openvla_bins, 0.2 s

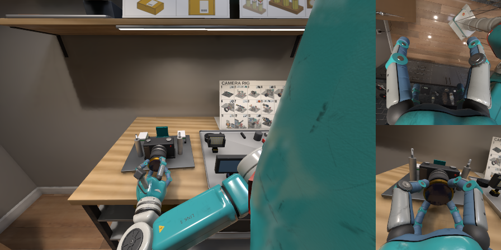R -109 142 431, -9 -47 88, 81 48 34, 53, tips 0 -32 122, 32 0 122, 0 34 122, -34 0 122. L -447 -73 -375, 0 88 47, 57 -39 72, 126, tips 0 73 123, 73 0 123, 0 -73 123, -73 0 123. Base. Head -55 28. Camera 386, 0 -88 -47

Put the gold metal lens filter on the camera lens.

128 128 128 129 128 127 76 128 128 128 128 128 128 128 128 128 128 128 128 128 128 128 128 128 128 255 128 128 128 128 128 128 128 128 128 128 128 128 128 128 128 128 128
